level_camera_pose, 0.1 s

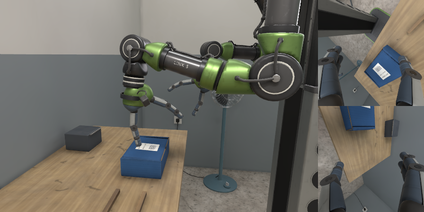R 102 190 954, -70 71 11, -70 -71 11, 126, tips 0 -75 145, 12 73 147, -12 73 147. L -4 213 651, 51 85 15, -82 53 -23, 126, tips 0 75 145, 12 -74 147, -12 -74 146. Base. Camera 396, 0 22 98, 100 0 0
R526548489430571511430429511126t500500500i500500500m500500500 L499553413551585515418553477126t500500500i500500500m500500500 B500500500

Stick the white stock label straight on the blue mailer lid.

R526546491430571511430429511126i500501500m500501500 L501550406551585514419553477126i500500499
